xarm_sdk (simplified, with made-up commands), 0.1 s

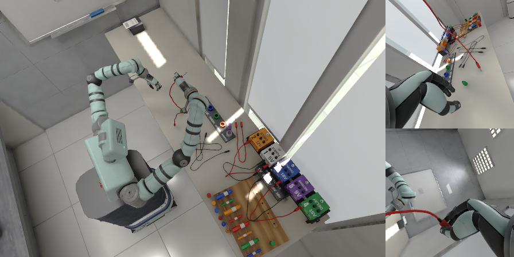R 585 86 519, 25 77 -59, -28 64 72, 9, tips 13 29 104, 18 50 105, 4 51 104. L 497 321 222, 0 0 -100, -65 76 0, 20, tips 12 -23 104, 18 -56 105, 4 -56 105. Base. Camera 340 -623 1509, 15 40 -90, 86 -51 -8
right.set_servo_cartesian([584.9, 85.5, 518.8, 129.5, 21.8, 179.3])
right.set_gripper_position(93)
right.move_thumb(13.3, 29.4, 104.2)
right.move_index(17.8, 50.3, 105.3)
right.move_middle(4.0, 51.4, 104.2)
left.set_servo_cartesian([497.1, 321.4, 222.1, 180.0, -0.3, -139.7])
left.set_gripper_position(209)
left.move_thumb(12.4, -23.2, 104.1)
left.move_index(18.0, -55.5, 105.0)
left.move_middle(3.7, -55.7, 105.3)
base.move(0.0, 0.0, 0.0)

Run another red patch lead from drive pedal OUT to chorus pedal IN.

right.set_servo_cartesian([579.2, 85.0, 492.4, 134.8, 19.5, 181.6])
right.set_gripper_position(0)
right.move_thumb(16.4, 45.6, 98.2)
right.move_index(16.6, 38.9, 100.3)
right.move_middle(4.0, 47.1, 102.4)
left.set_servo_cartesian([496.9, 321.5, 222.2, 180.0, -0.3, -139.7])
left.move_thumb(13.0, -24.0, 104.1)
left.move_index(17.3, -55.4, 105.0)
left.move_middle(3.8, -55.1, 105.1)
base.move(0.0, 0.1, 0.0)
